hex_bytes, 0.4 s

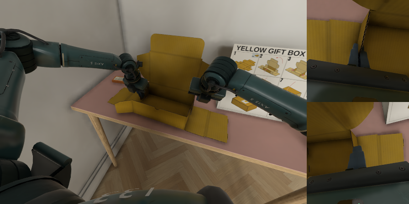R 191 326 403, 10 84 54, 95 7 -30, 0. L -61 398 516, 19 94 28, 85 -1 -53, 2. Base. Head 24 41. Camera 434, 0 65 76, 100 0 0

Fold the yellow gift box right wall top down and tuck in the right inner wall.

8D6C2F73B8DD681856FFF8307C978D6717FC78CFFF800800800800800
